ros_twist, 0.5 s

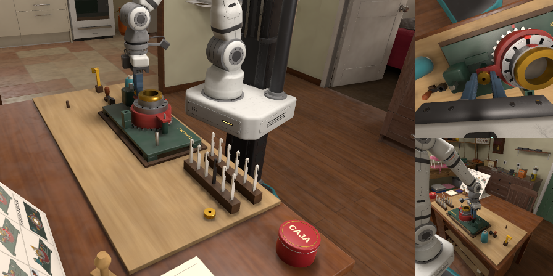R 398 -81 113, 1 0 -100, 45 89 0, 24. Camera 1035 734 527, -67 -55 -49, -65 75 5

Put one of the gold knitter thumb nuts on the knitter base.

twist: {linear: {x: 0.000, y: 0.000, z: -0.011}, angular: {x: 0.00, y: 0.00, z: -0.22}}
gripper: {position: 0.000}
